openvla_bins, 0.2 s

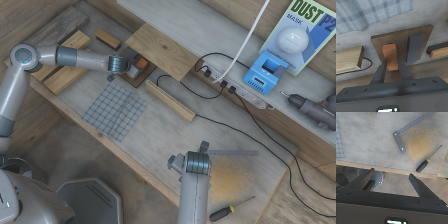R 66 250 944, -6 38 92, 79 58 -19, 128. L -161 -234 1299, 23 -13 96, -78 -62 10, 39. Base. Camera 1193, 6 -38 -92

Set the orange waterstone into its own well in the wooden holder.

128 128 128 128 128 128 255 132 125 137 128 128 128 59 128 128 128
